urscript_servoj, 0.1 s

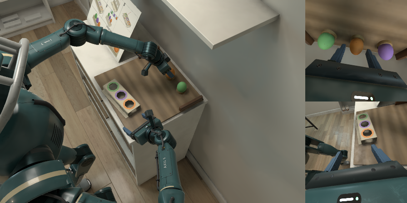R joints 86 47 -110 105 -38 37 -80, 401 -43 104, -13 82 -56, 99 16 1, 88. L joints 86 20 -104 59 -105 50 -137, 690 144 71, 50 -6 -87, 8 100 -2, 62. Torso joints 379. Base. Camera 205 -461 984, 30 45 -84, 85 -52 2
servoj([1.4988, 0.8269, -1.9152, 1.8378, -0.6705, 0.6411, -1.3964]) # right
rq_move(50) # right
servoj([1.5022, 0.3544, -1.8227, 1.0232, -1.8283, 0.8757, -2.3901]) # left
rq_move(111) # left
set_torso([0.379])
set_base([0.000, 0.000, 0.0000])

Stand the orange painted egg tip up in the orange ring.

servoj([1.4604, 0.3064, -1.8156, 0.9174, -1.8110, 0.8435, -2.4453]) # left
